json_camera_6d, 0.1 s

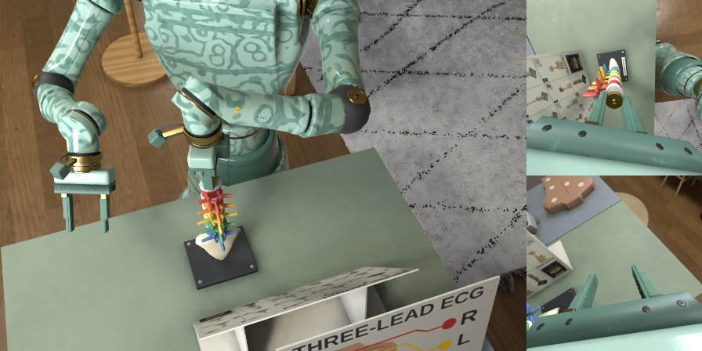R -360 103 1174, -2 98 22, -100 -3 3, 61. L -106 3 1137, 2 62 79, 7 -78 62, 26. Base. Camera 1218, 0 -60 -80
{"right": {"position": [-0.360, 0.103, 1.174], "rotation": [-0.031, 0.217, -0.976, -0.999, -0.028, 0.025], "gripper": 0.061}, "left": {"position": [-0.106, 0.003, 1.137], "rotation": [-0.998, -0.043, 0.054, 0.067, -0.785, 0.616], "gripper": 0.026}, "base": [0.000, 0.000, 0.000]}

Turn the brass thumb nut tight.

{"right": {"position": [-0.360, 0.103, 1.173], "rotation": [-0.031, 0.216, -0.976, -0.999, -0.028, 0.025], "gripper": 0.061}, "left": {"position": [-0.107, 0.003, 1.139], "rotation": [-0.994, -0.081, 0.080, 0.113, -0.786, 0.607], "gripper": 0.001}, "base": [0.000, 0.000, 0.000]}
